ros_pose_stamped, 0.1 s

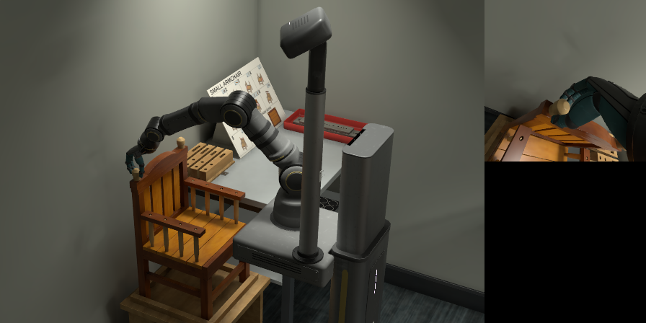R 608 64 522, -1 0 -100, 97 -26 -1, 30, tips 12 17 105, 18 61 105, 3 60 105. Base. Camera -811 1866 1782, 43 -77 -47, -87 -49 0
pose: {position: {x: 0.6081, y: 0.0638, z: 0.5221}, orientation: {x: -0.793, y: -0.610, z: 0.005, w: 0.001}}
gripper: {position: 0.0304}
thumb: {thumb_x: 0.0124, thumb_y: 0.0174, thumb_z: 0.1049}
index: {index_x: 0.0180, index_y: 0.0611, index_z: 0.1054}
middle: {middle_x: 0.0031, middle_y: 0.0598, middle_z: 0.1053}
base: {forward: 0.0000, left: 0.0000, turn_left: 0.000}

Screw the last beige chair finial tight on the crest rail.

pose: {position: {x: 0.6087, y: 0.0635, z: 0.5237}, orientation: {x: -0.615, y: -0.789, z: 0.001, w: -0.001}}
gripper: {position: 0.0315}
thumb: {thumb_x: 0.0124, thumb_y: 0.0174, thumb_z: 0.1039}
middle: {middle_x: 0.0030, middle_y: 0.0612, middle_z: 0.1052}
base: {forward: -0.0001, left: 0.0001, turn_left: 0.000}
